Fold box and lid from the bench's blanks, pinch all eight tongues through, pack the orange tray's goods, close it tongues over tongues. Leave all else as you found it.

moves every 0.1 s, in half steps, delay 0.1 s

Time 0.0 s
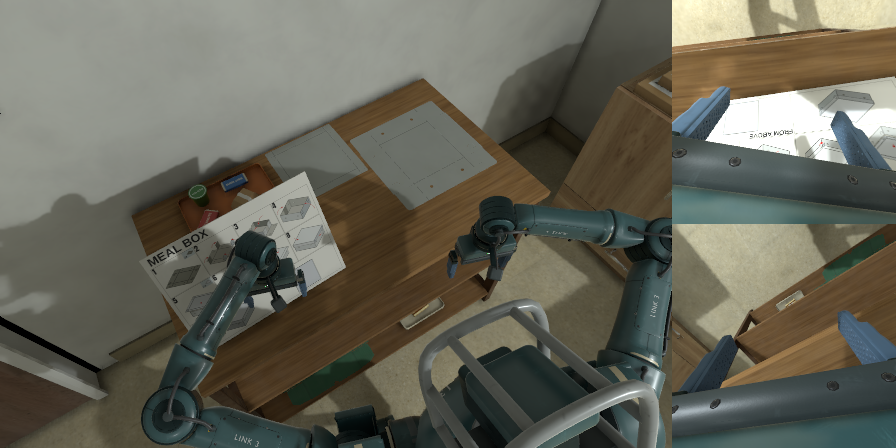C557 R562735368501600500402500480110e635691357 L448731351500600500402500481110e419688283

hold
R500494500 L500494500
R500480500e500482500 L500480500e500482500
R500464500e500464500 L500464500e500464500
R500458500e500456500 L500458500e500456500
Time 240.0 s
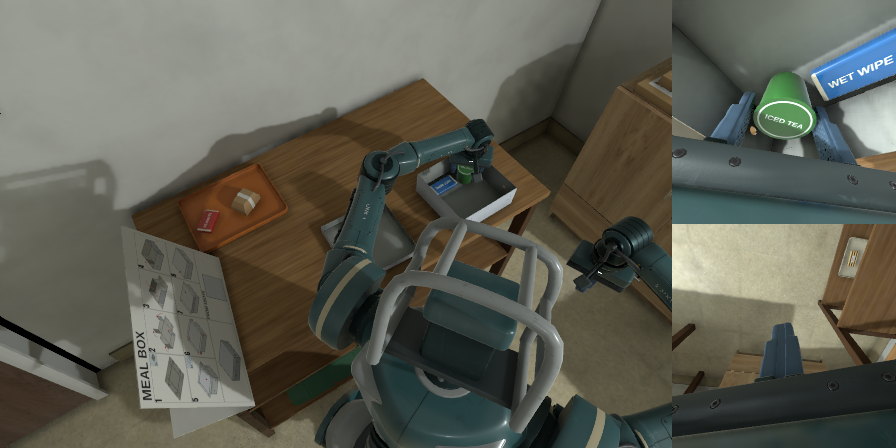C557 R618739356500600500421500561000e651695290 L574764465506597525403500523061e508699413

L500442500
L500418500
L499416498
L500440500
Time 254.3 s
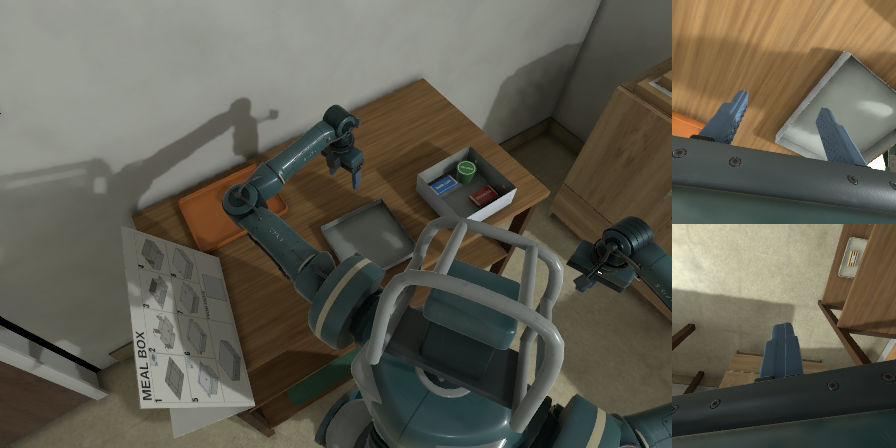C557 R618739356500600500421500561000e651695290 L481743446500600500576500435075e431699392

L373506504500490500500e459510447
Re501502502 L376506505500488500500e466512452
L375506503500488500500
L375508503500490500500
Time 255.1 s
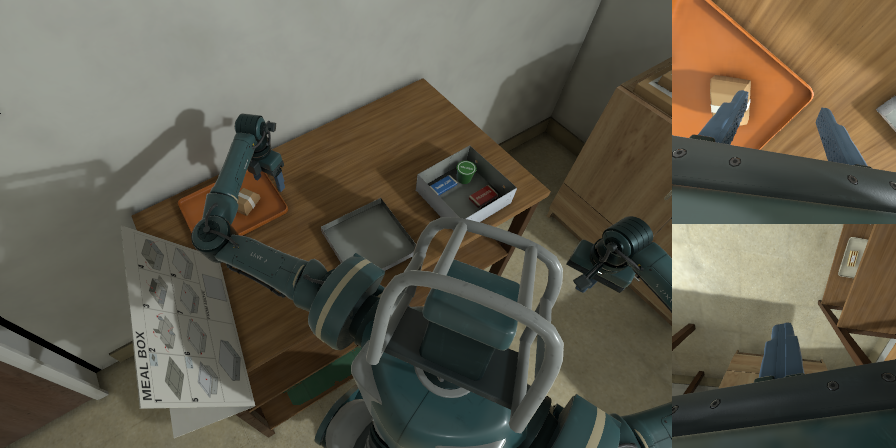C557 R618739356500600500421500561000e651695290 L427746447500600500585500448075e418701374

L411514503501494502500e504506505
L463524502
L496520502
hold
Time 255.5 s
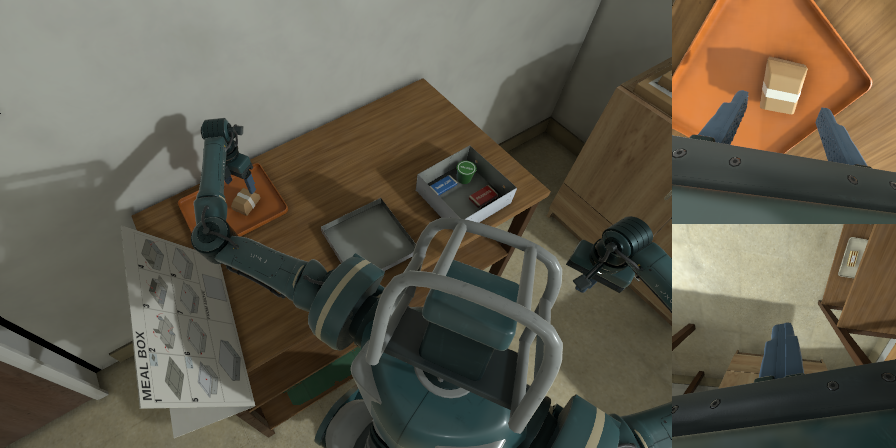C557 R618739356500600500421500561000e651695290 L409748447501600500588499452075e418702373

L501502502
hold
hold
L497532495
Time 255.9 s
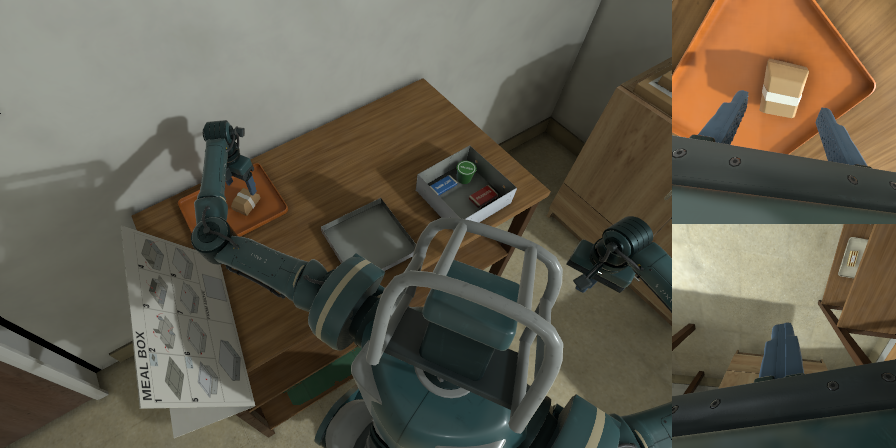C557 R618739356500600500421500561000e651695290 L409750447500600500588500452075e418702373

L495574489500498500500
L492586488
L497566495
L500540500
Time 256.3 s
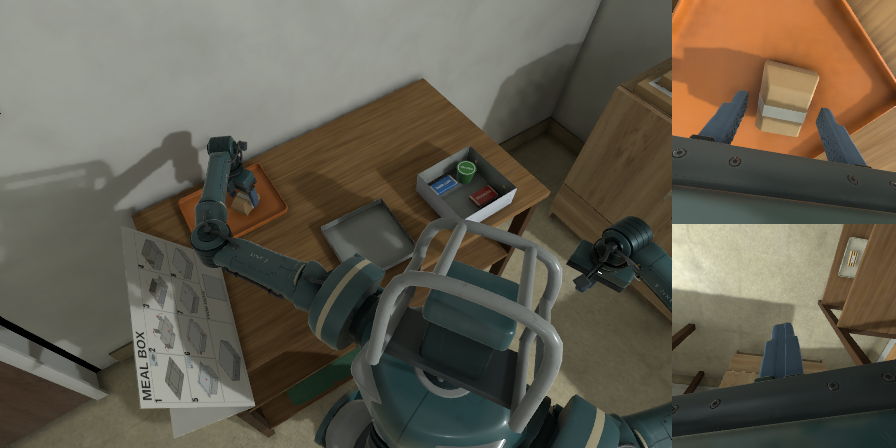C557 R618739356500600500421500561000e651695290 L408764445500600500588500452075e417702372

L502522499
L500512500
L500504500
hold
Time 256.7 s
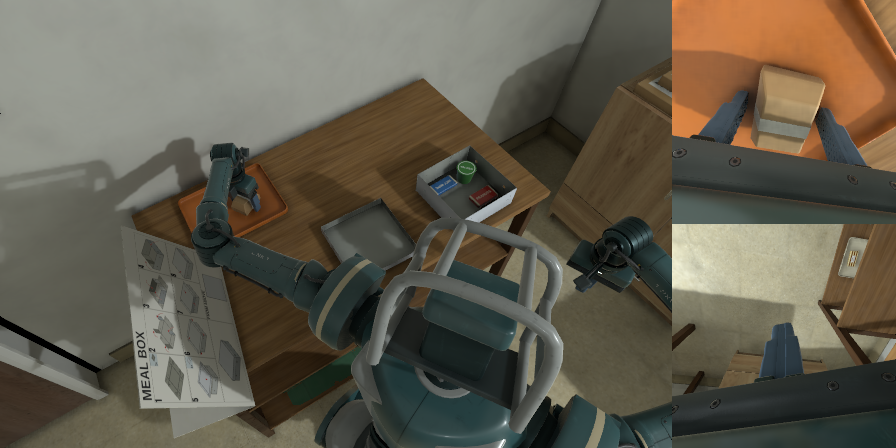C557 R618739356500600500421500561000e651695290 L408768445500600500588500452075e417702372

L500500500500500500472
hold
hold
hold
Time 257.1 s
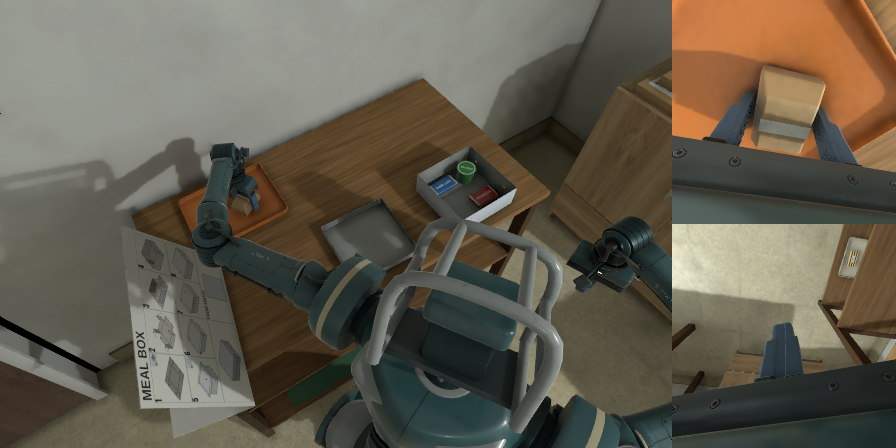C557 R618739356500600500421500561000e651695290 L408768445500600500588500452058e417702372

hold
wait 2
L500490500500500500490
L500476500
L500450500e498504492
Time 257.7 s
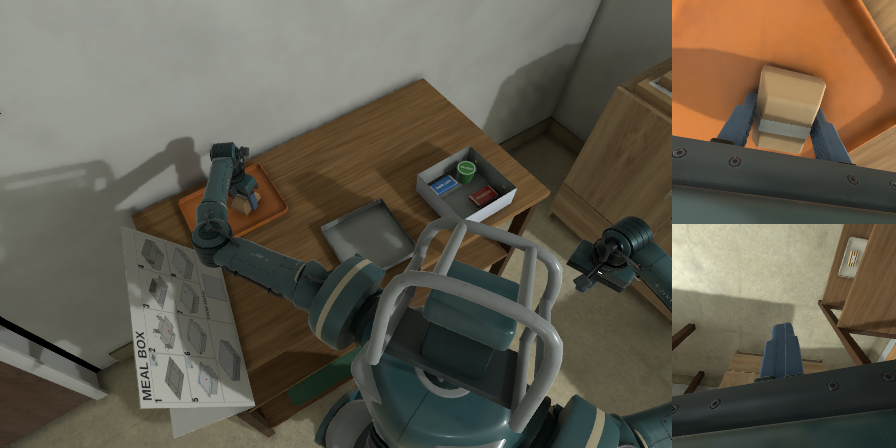C557 R618739357500600500421500561000e651695290 L408767445500600500588500452054e417702372

L500422500e497500495
L501408502e501496502
L500406500e503496507
L500432500
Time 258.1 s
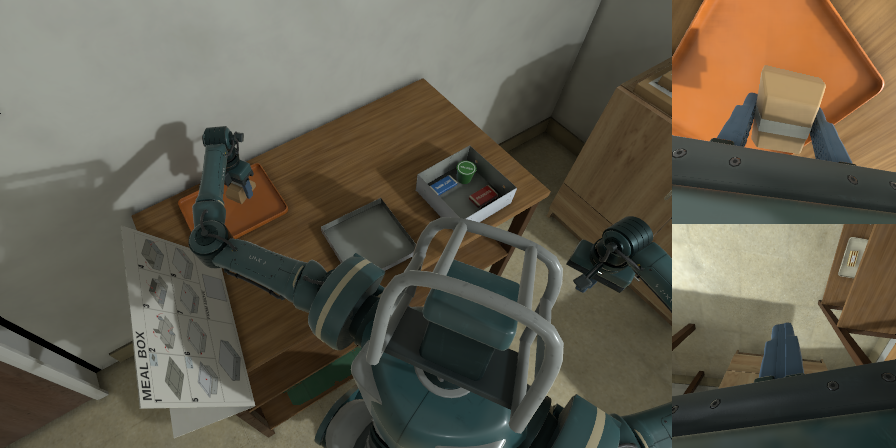C557 R618739356500600500421500561000e651695290 L408751445500600500588500453054e417702371

L500470500
L500496500
L500502500500502500500
hold
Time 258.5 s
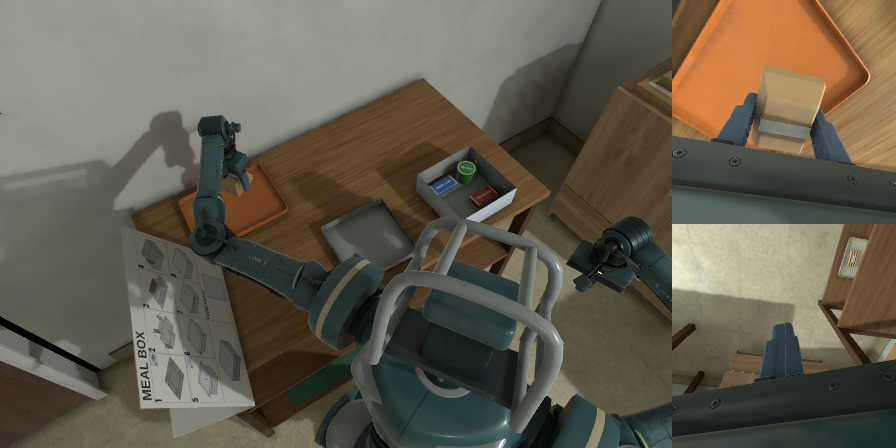C557 R618739356500600500421500561000e651695290 L408744445500600500588500453054e417702372

hold
L556498495500504500500
L611496490500510500500
L636494487500514500500
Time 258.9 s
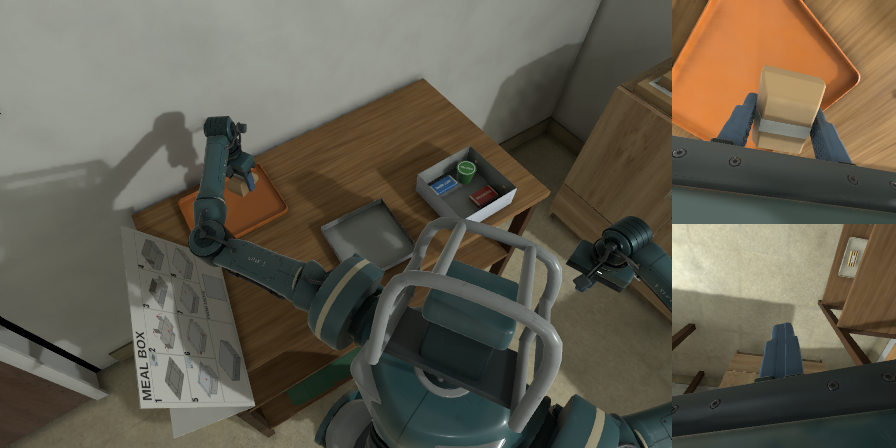C557 R618738357500600500421500561000e651695290 L415744445500600500587500450054e417702372

L636494487499512498500
L637494489499512498500e513500523
L637494489497514499500e519502535
L636494487499514498500e523500542
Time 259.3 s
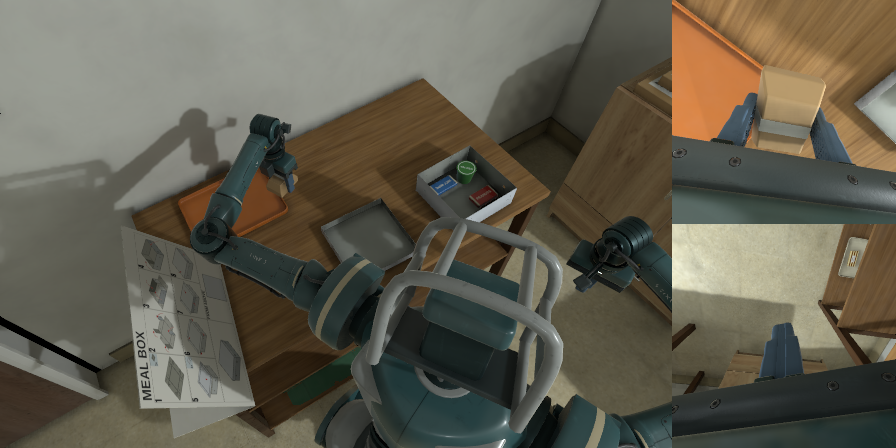C557 R618738356500600500421500561000e651695290 L444743443500600500582501442054e418701373

L636494487500512500500
L636494487500512500500
L635496490500514500500
L633498489500512500500
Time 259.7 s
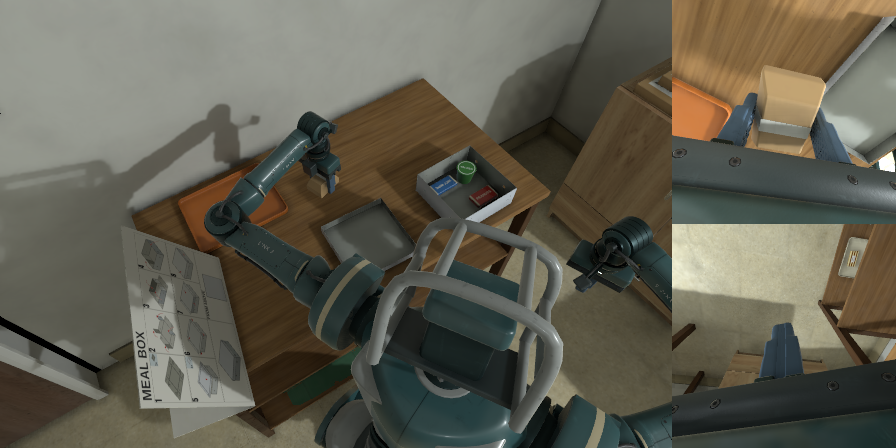C557 R618739356500600500421500561000e651695290 L473743440499600500576501435054e424700383

L634498488499512498500
L634500488499512498500
L634504488500514500500e581488565
L635506490500514500500e593484564
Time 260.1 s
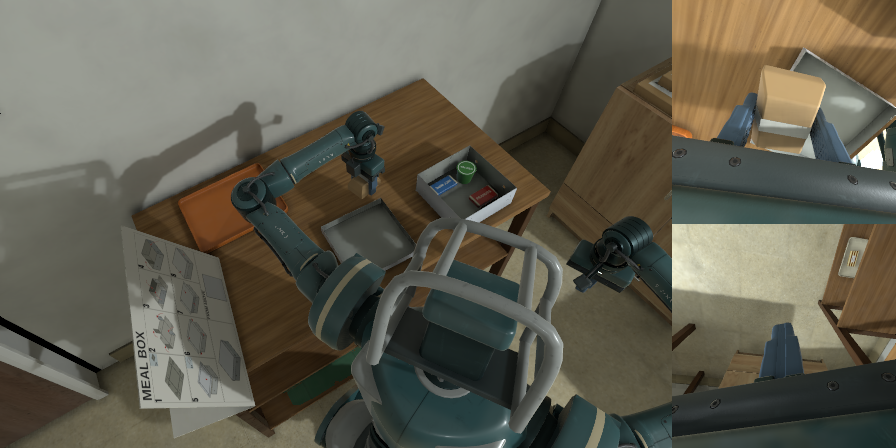C557 R618738356500600500421500561000e651695290 L501743438500600500569500428054e437699397

L633504491502512499500
L633506489502512499500
L633506489500512500500
L635506490500512500500
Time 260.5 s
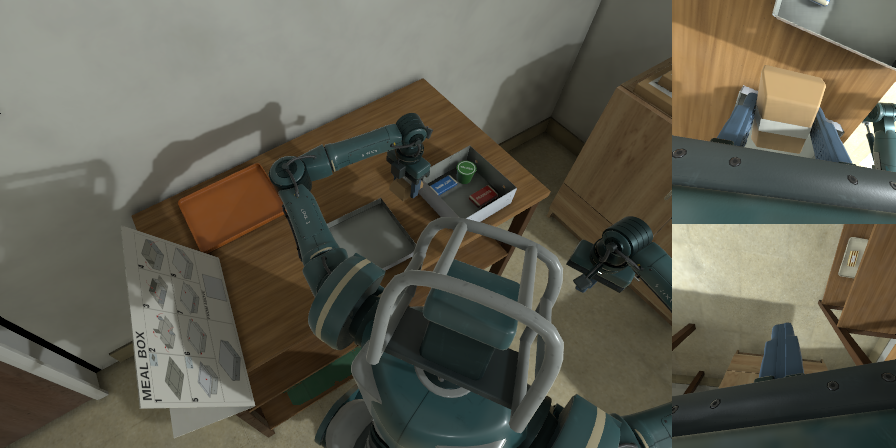C557 R618739356500600500421500561000e651695290 L530744436500600500562500422054e458697410

L635504490502514499500
L633504491502514499500e620492513
L624504491502512499500
L579502493
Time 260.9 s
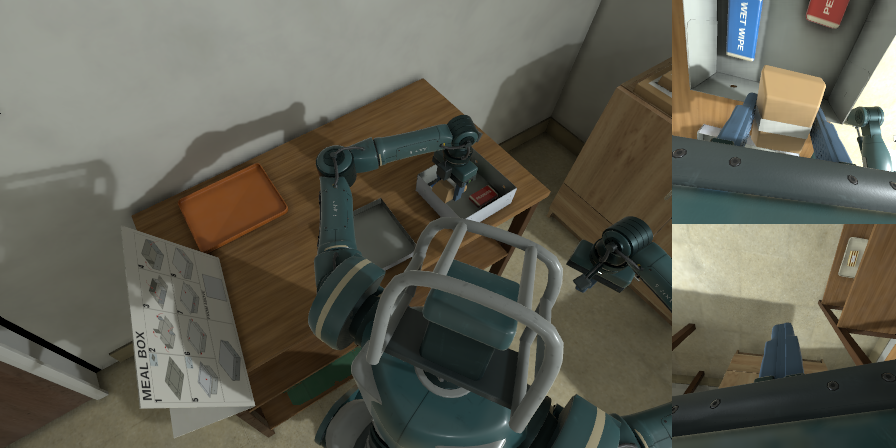C557 R618739356500600500421500561000e651695290 L559746434499600499555500416054e484696415

L528500498
hold
hold
hold
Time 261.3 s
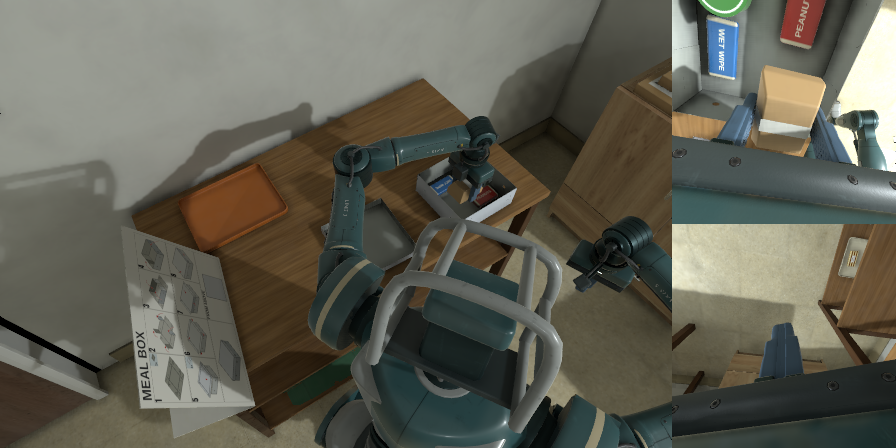C557 R618738357500600500421500561000e651695290 L565746433500600500553500415054e493695415

hold
L500532500
L501566502
L502586499
L502580499
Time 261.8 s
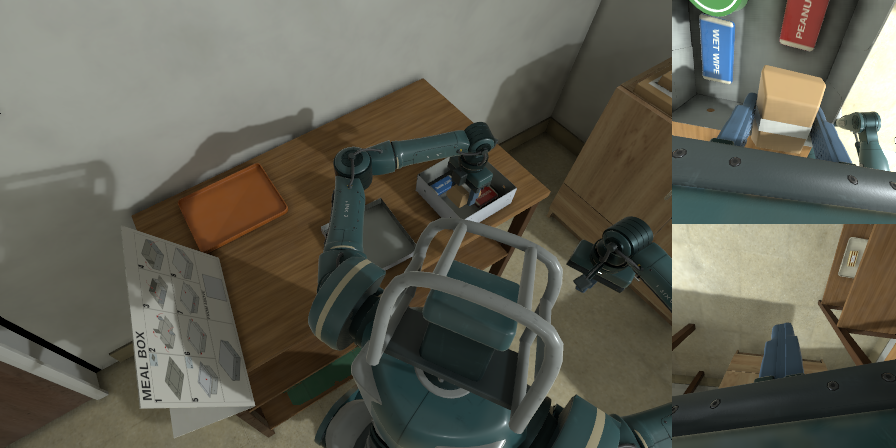C557 R618739356500600500421500561000e651695290 L566753433500600500553500415054e493699415

L502564499
L500548500
L500530500
L500518500
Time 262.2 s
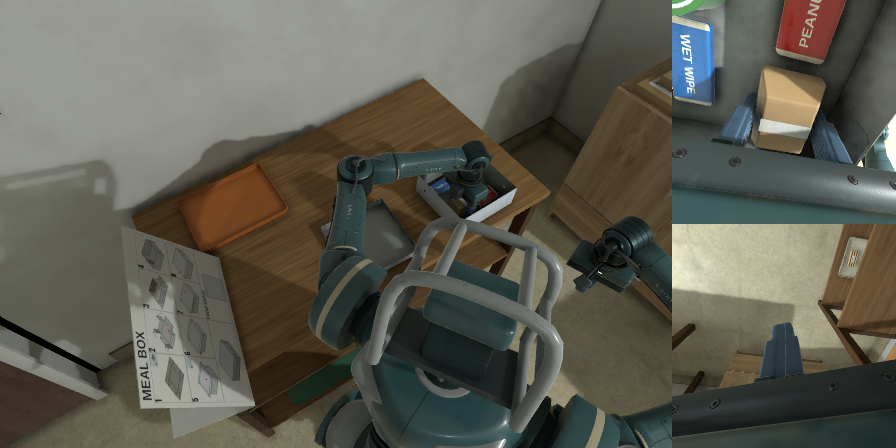C557 R618739356500600500421500561000e651695290 L566767433500600500553500415054e494705415

hold
L500502500500500500510
L500500500500500500508
hold
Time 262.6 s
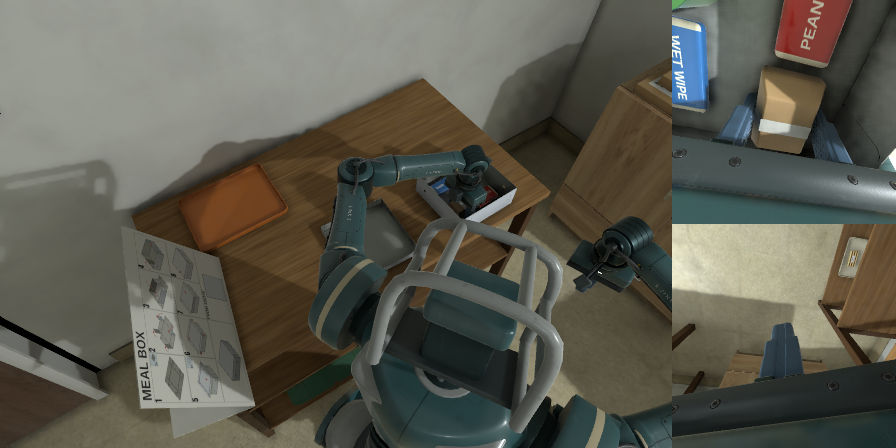C557 R618739356500600500421500561000e651695290 L566770433500600500553500415056e494706415

hold
L500494500
L500470500
L500442500
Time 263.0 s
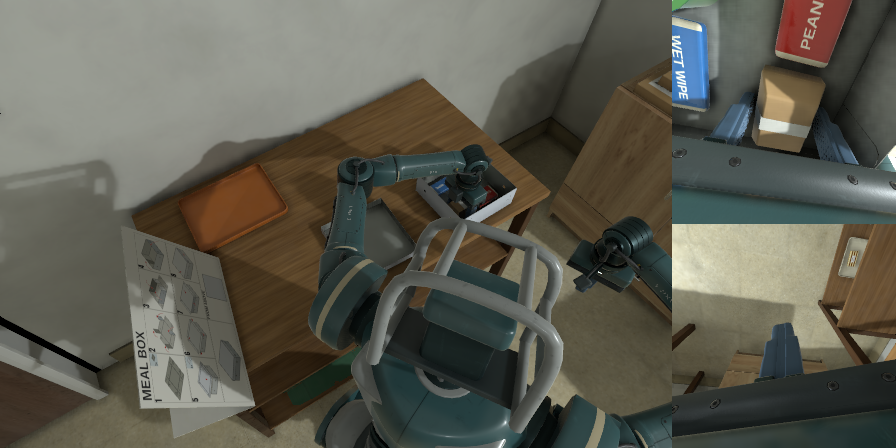C557 R618739356500600500421500561000e651695290 L566769433500600500553500415062e494706415

L500428500
L499426498
L500426500
L498432501
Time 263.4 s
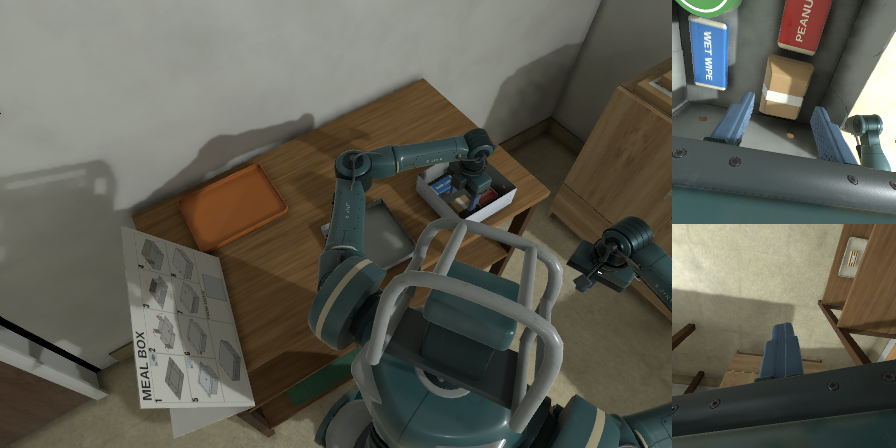C557 R618739356500600500421500561000e651695290 L566754433500600500553500415062e494700415

L500458500
hold
L500500500
hold
hold
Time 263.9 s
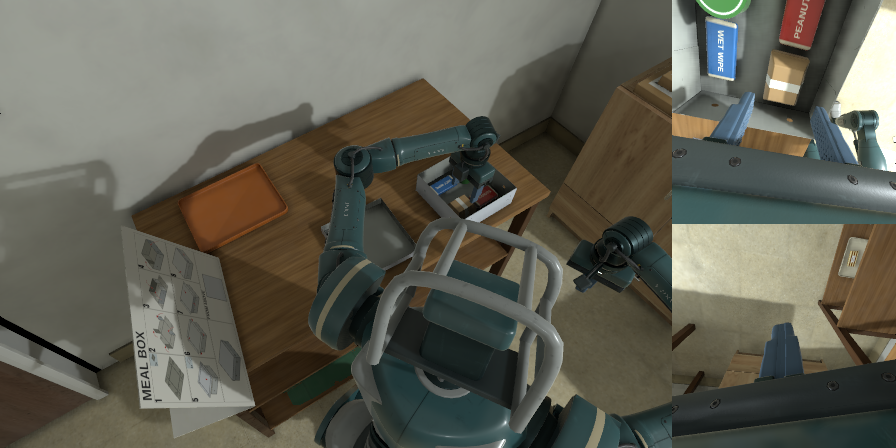C557 R618739356500600500421500561000e651695290 L566746433500600500553500415062e494696415

B501498502
B503496506
B505493511
B507490515
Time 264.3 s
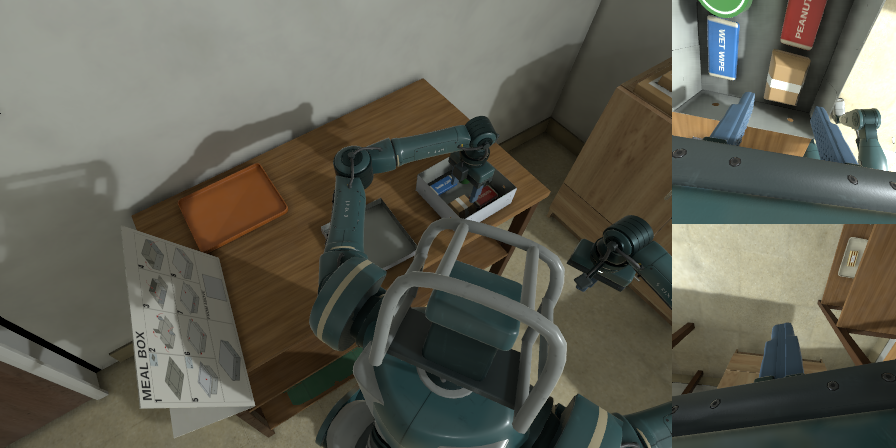C557 R619738357500600500420500560000e652695291 L565746434500600500554500416062e494696415

B509487519
B511484524
B514481528
B516479532
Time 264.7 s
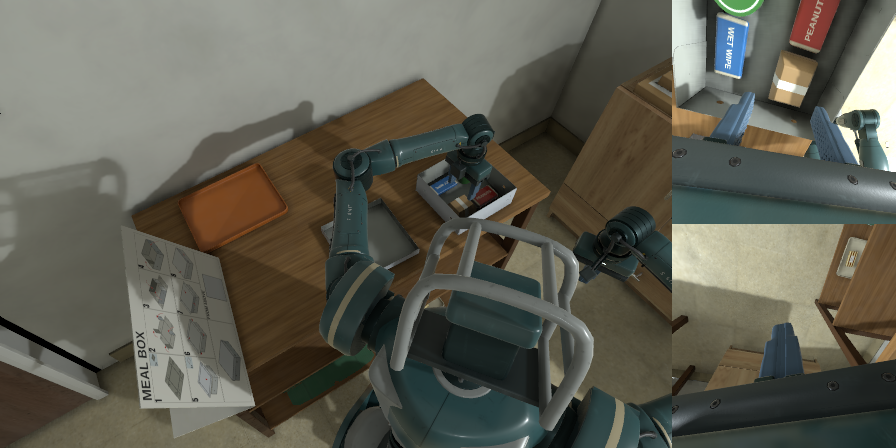C557 R621738363500600500417500555000e658695298 L564746436500600500559500419062e493696413

B517476535
B518474539
B520472542
B522470545
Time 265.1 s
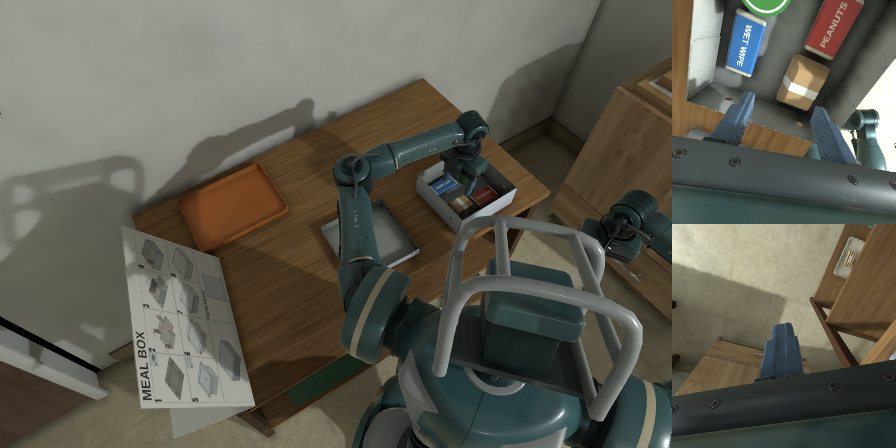C557 R626738372500600500411500546000e669695311 L561746439500600500568500426062e493696409

B524468548
B525467551
B526465553
L500500500 B527464555
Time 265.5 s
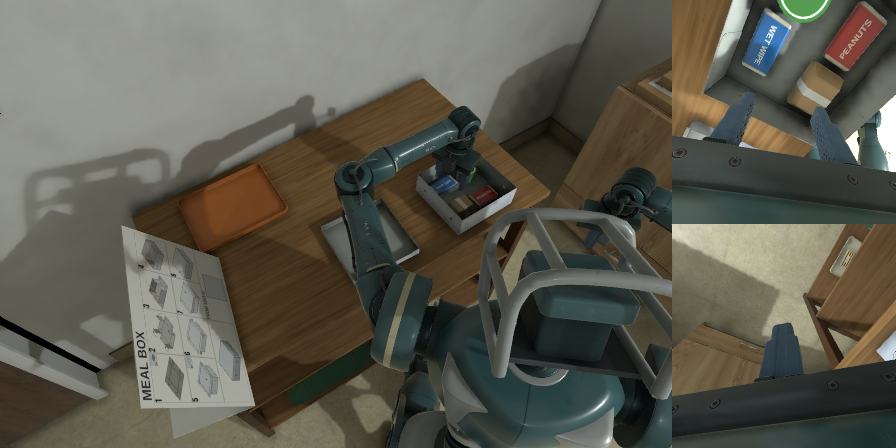C557 R631739386500600500405500533000e682695331 L557746443500600500577500437062e494696403

B528463556
B529462557
B529462559
B530461560
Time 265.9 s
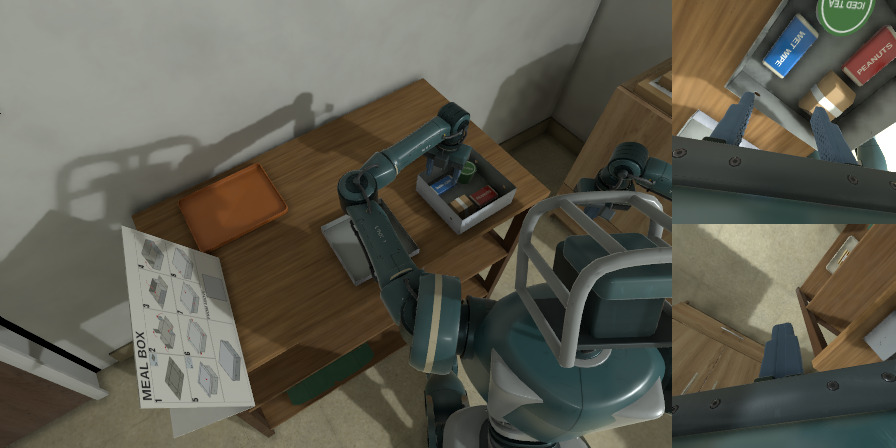C557 R634739403500600500401500516000e693695357 L551746446500600500587500451062e496696397

B530461560
B530461559
B529461559
B529461559
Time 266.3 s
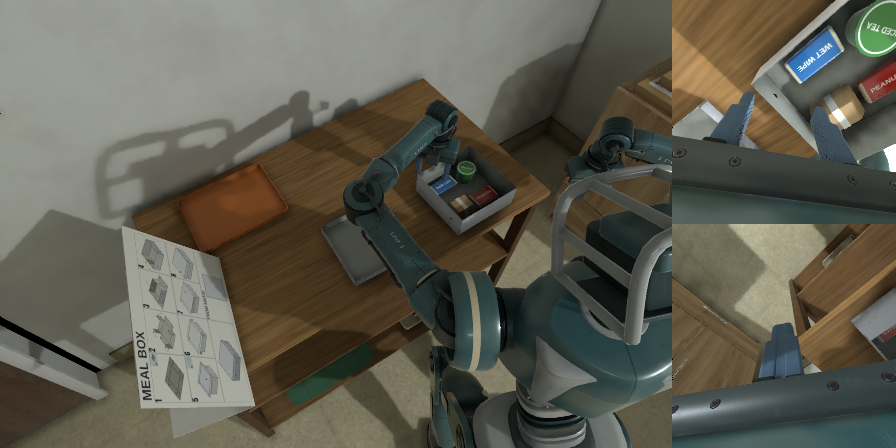C557 R633739421500600500400500499000e700695386 L545746449500600500594500467062e499696391

B528462558
B528463556
B527464555
B526466553
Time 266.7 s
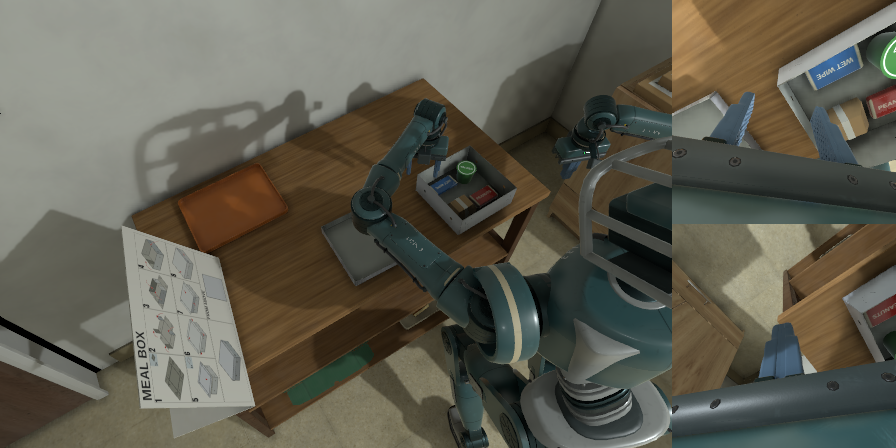C557 R630739438500600500402500482000e702695415 L538746450500600500599500483062e503696385

B525467550
B524468547
B522470545
B520473542
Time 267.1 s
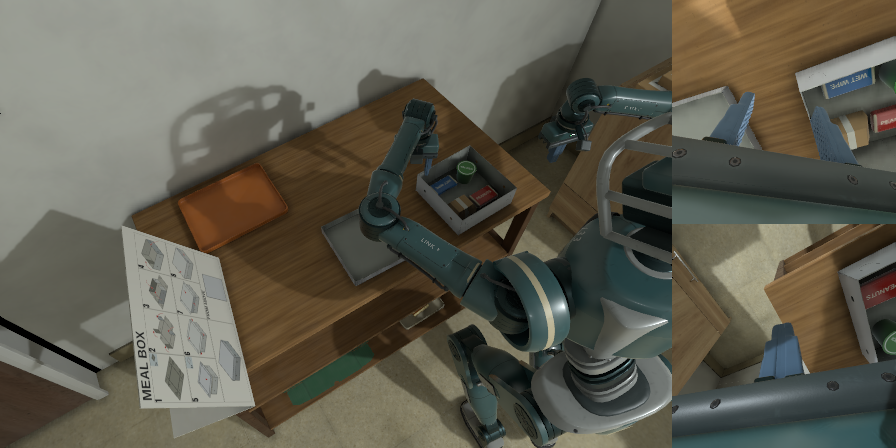C557 R625739452500600500405500468000e699695440 L532746451500600500600500498062e507696381

B518475539
B517477535
B515479531
B513482527
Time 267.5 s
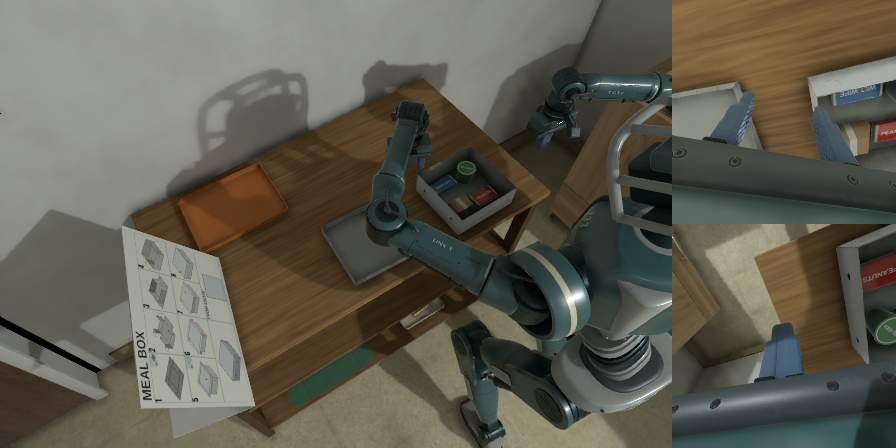C557 R620739462500600500410500457000e694695459 L527746450500600500600500509062e510696378

B511484523
B509487519
B507490514
B504493510
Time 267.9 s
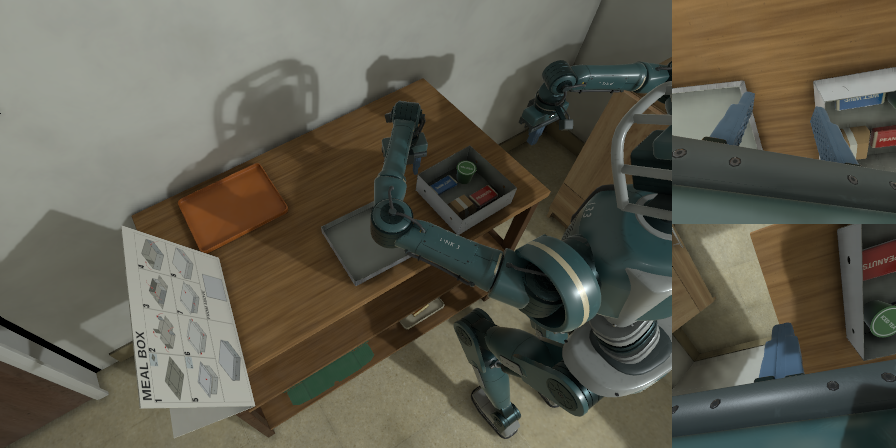C557 R616739468500600500413500452000e691695471 L525746450500600500599500515062e513696377

B502496506
hold
hold
hold
